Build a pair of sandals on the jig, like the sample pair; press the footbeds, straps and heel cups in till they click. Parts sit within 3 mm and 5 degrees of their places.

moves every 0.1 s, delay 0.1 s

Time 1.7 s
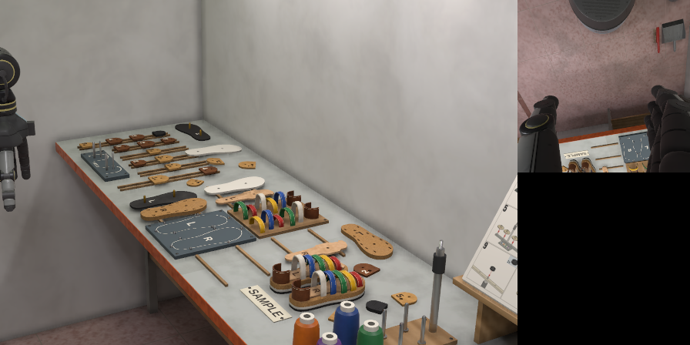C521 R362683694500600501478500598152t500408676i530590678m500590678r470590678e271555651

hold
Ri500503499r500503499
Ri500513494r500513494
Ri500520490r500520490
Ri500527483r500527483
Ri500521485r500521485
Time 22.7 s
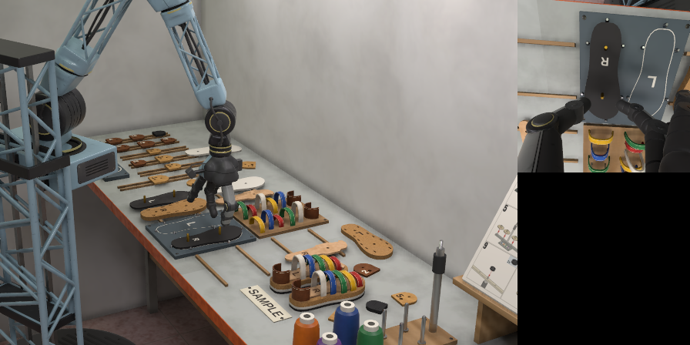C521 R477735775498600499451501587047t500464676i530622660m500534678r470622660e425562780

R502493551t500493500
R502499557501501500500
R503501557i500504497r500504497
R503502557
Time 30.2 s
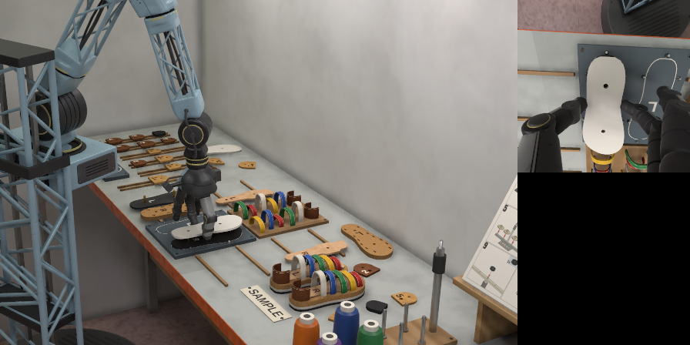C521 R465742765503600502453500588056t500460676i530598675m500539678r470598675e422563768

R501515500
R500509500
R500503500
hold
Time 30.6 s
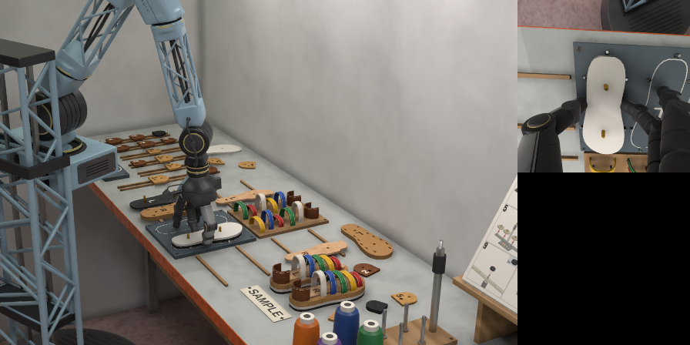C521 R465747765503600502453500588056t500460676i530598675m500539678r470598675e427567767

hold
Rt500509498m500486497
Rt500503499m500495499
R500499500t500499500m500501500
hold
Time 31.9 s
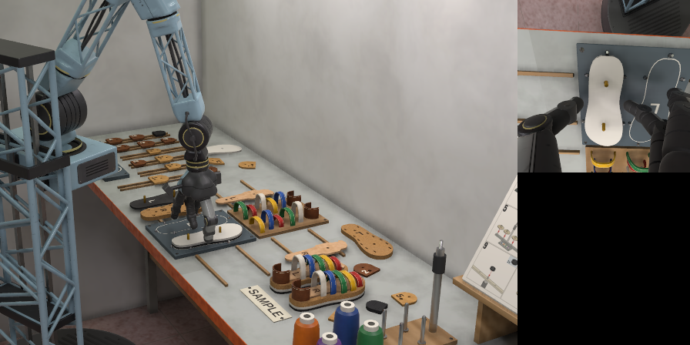C521 R465742765503600502453500588070t500452676i530612667m500545678r470612667e423564767

R500491500i500510492r500510492
R500496500i500506495r500506495
hold
hold
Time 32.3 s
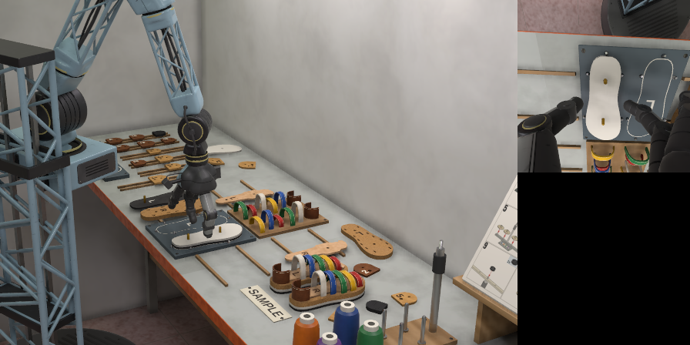C521 R465739765503600502453500588070t500452676i530624658m500545678r470624658e419562768

hold
R500499500
R500496500e502496503
R500492500e502492503
R501488501e502487502
R500484500e501484500
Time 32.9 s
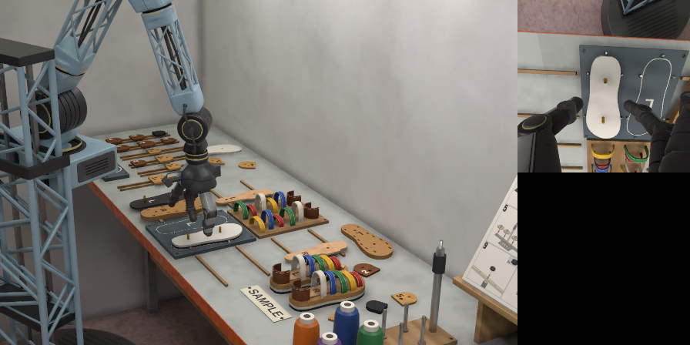C521 R465737765503600502453500588070t500452676i530624657m500545678r470624657e419559769

R500479500e500479500
R500476500e498477500
R500473500e495475501
R500473500e496476501
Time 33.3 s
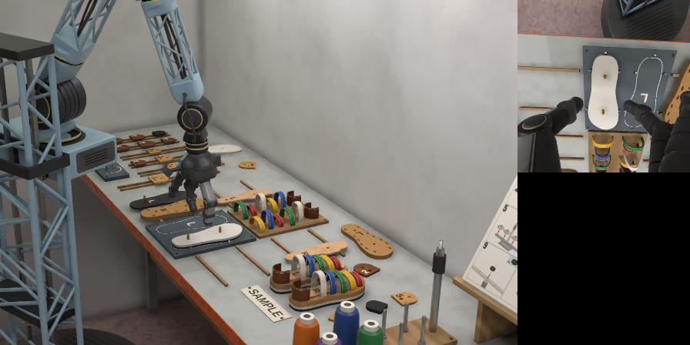C521 R465729765503600502453500588070t500452676i530624657m500545678r470624657e419552769

R499476500e499477500
R500478500e500478500
R500479500e501479500
R500478500e501478500
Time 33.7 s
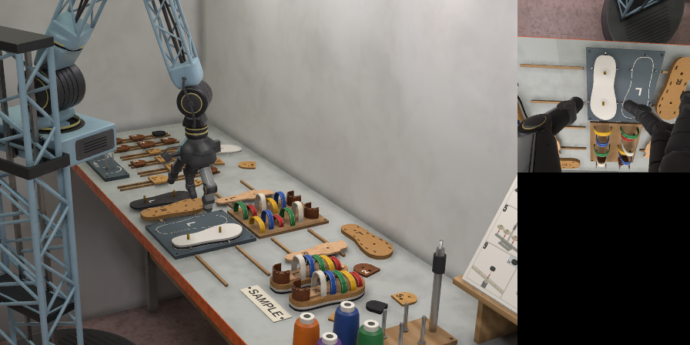C521 R465719765503600502453500588070t500452676i530624657m500545678r470624657e418543769

R499478500e501478499
R500477500e500477500
R500477500e500478500
R500478501e501478500
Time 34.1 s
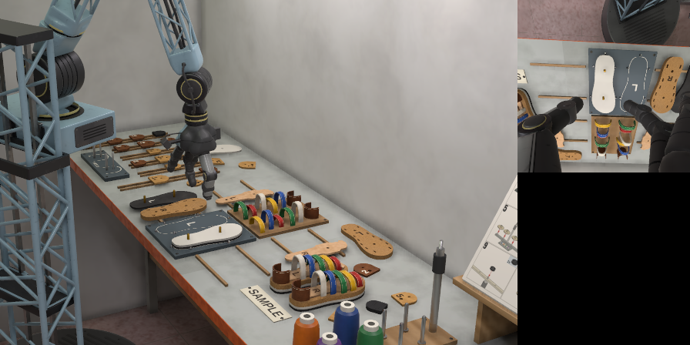C521 R465710765503600502453500588070t500452676i530624657m500545678r470624657e418534769

R500478500e501478500
R500478500e501478500
R500477500e499477500
R500478500e500478500
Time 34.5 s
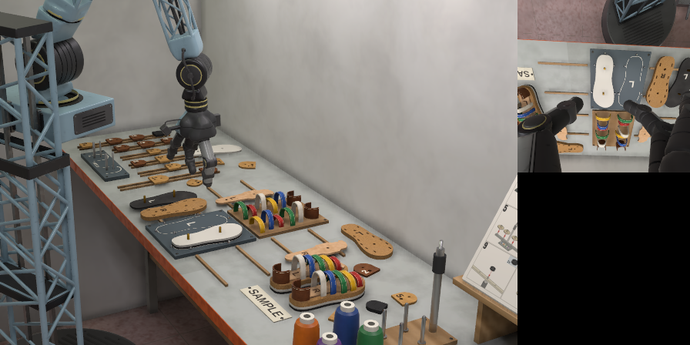C521 R465700765503600502453500588070t500452676i530624657m500545678r470624657e418522769

R500478500e500478500
R500479500e501479499
R500478500e500478500
R500479500e501478500
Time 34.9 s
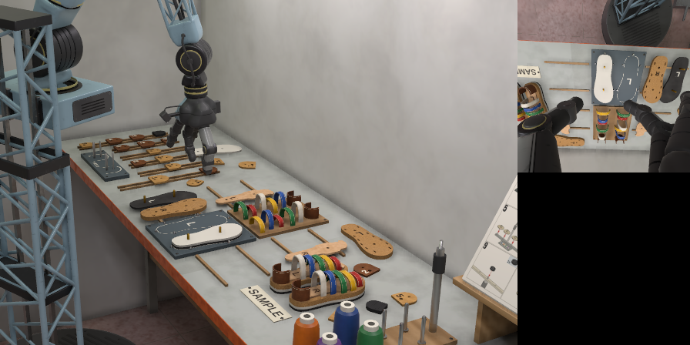C521 R465692765503600502453500588070t500452676i530624657m500545678r470624657e418516769

R500478500e500478500
R500478500e500478500
R500477500e499478500
R499478500e500478500
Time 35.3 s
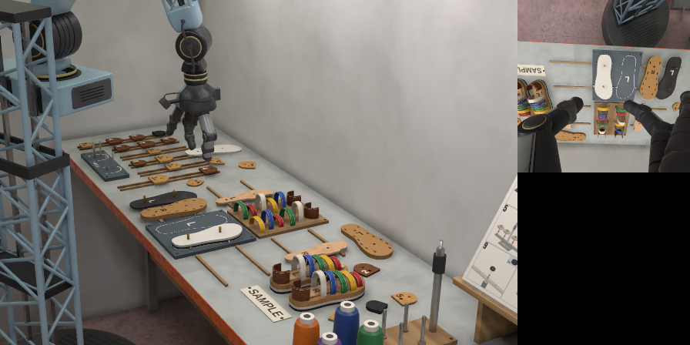C521 R465683765503600502453500588070t500452676i530624657m500545678r470624657e418507769

R500479500e501478500
R500479500e501479500
R500479500e501479500
R499479500e501478499
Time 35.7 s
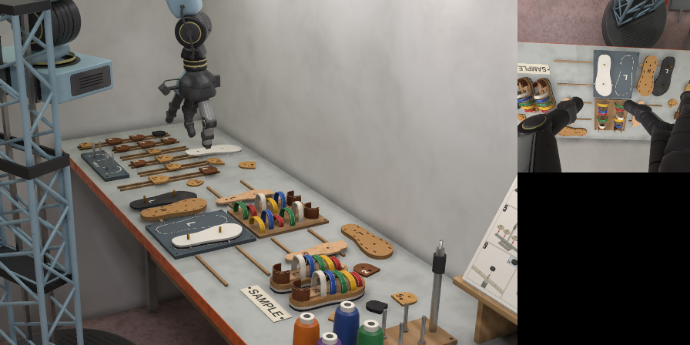C521 R465674765503600502453500588070t500452676i530624657m500545678r470624657e418496769

R500478500e501478499
R500478500e501478500
R500481500e503480500
R500485501e506483499
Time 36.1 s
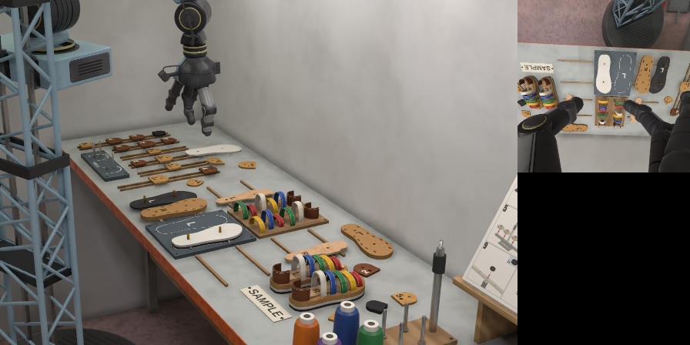C521 R465666765503600502453500588070t500452676i530624657m500545678r470624657e418489769

R500490500e504488499
R500494500e501494499
hold
hold
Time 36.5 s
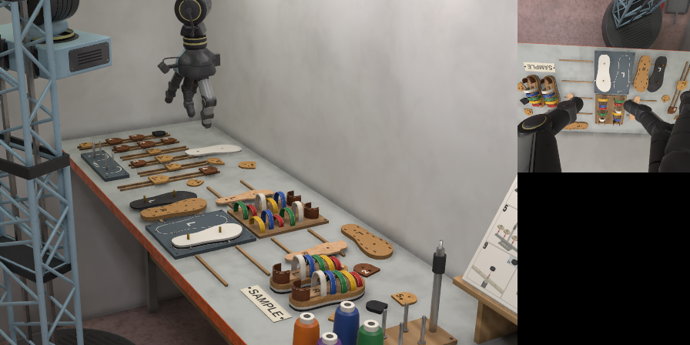C521 R465662765503600502453500588070t500452676i530624657m500545678r470624657e420484768

hold
hold
R496511513t500503500m500497500
R492523526t500507500m500493500
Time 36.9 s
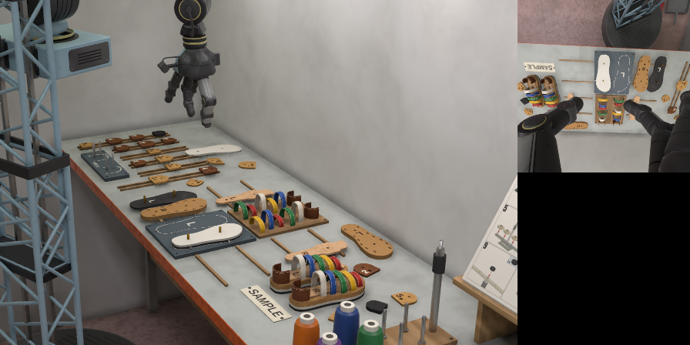C521 R465662765503600502453500588070t500452676i530624657m500545678r470624657e420484768

R489531536t500510500m500490500
R489532537499499501500t500512500m500489500
R488532538t500512500m500489500
R487533539t500512500m500488500
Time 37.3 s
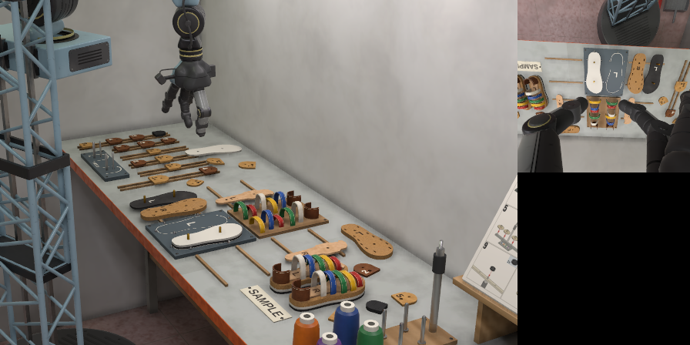C521 R460674779502600501453500588049t500462676i530624657m500535678r470624657e432490776

R488534540t500512500m500489500
R487535541t500502500m500497500
R486536542500500501500t500511497i500496504m500484495r500496504
R486537542t500502500i500501500m500498500r500501500
